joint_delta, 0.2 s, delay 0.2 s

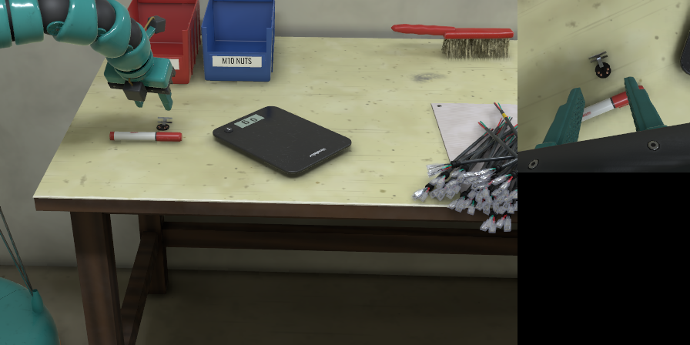R joints -28 2 26 20 -98 24 -63, 558 -43 79, 11 56 -82, 98 -20 0, 45. Torso joints 834. Camera 805 -1392 731, -3 86 -51, 100 4 0

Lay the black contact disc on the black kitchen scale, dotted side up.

R439506475477462486469500
